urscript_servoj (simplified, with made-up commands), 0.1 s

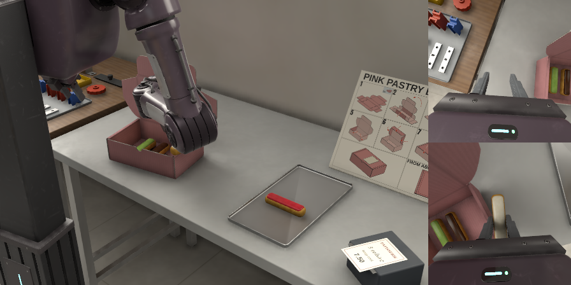R joints -2 21 -52 102 44 -76 35, 386 -121 103, 31 -16 -94, -43 -90 1, 27. L joints -19 -10 27 115 -31 -64 4, 418 315 164, 49 1 -87, 1 -100 0, 46. Torso joints 931. Base. Camera -761 -818 836, 77 41 -48, 46 -89 -2
right: servoj([-0.0424, 0.3719, -0.8992, 1.7787, 0.7755, -1.3345, 0.6191])
right: rq_move(193)
left: servoj([-0.3367, -0.1788, 0.4680, 2.0120, -0.5442, -1.1141, 0.0612])
left: rq_move(148)
set_torso([0.931])
set_base([0.000, 0.000, 0.0000])

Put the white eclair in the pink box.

right: servoj([0.0004, 0.2748, -0.8866, 1.7145, 0.6241, -1.2996, 0.5248])
right: rq_move(195)
left: servoj([-0.3369, -0.1799, 0.4693, 2.0123, -0.5461, -1.1135, 0.0612])
set_base([0.000, 0.000, -0.0001])
